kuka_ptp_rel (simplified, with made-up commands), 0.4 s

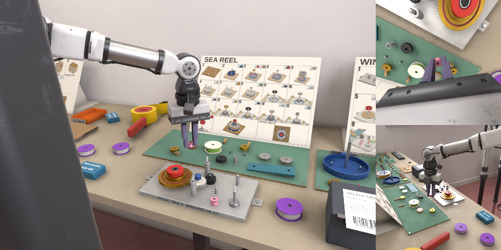R joints -39 99 106 103 85 73 90, 733 -87 61, 0 0 -100, -47 88 0, 16. Torso joints 647. Base. Camera 44 -266 411, 89 24 -38, 24 -97 -5

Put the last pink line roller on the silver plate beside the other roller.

PTP_REL {A1 1.26, A2 3.24, A3 -2.61, A4 12.81, A5 -0.21, A6 0.07, A7 -13.90}
GRIP(0.3)
